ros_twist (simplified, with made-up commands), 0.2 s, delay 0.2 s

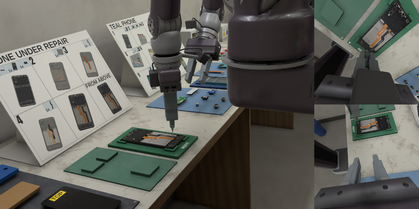R 370 -228 118, 0 67 -75, 100 1 1, 32. L 347 -26 88, 1 0 -100, 54 -84 0, 12. Base. Camera -75 730 428, 49 -80 -34, -87 -49 -9

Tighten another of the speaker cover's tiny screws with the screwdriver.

right_twist: {linear: {x: 0.000, y: 0.000, z: 0.000}, angular: {x: 0.00, y: 0.00, z: 0.00}}
right_gripper: {position: 0.032}
left_twist: {linear: {x: -0.001, y: 0.001, z: 0.000}, angular: {x: 0.03, y: 0.03, z: -2.21}}
left_gripper: {position: 0.000}
cmd_vel: {linear: {x: 0.000, y: 0.000}, angular: {z: 0.00}}
